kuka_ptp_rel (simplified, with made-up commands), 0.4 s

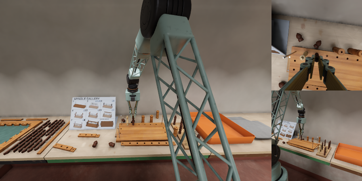R joints 4 27 105 0 48 15, 740 -55 983, 0 0 -100, -33 -94 0, 14. Torso joints 11. Base. Head -21 20. Camera 67 177 1482, 88 -34 -34, -36 -93 0

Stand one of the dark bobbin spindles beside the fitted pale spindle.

PTP_REL {A1 0.05, A2 -0.68, A3 -0.49, A4 0.00, A5 1.12, A6 -0.06}
GRIP(31.6)
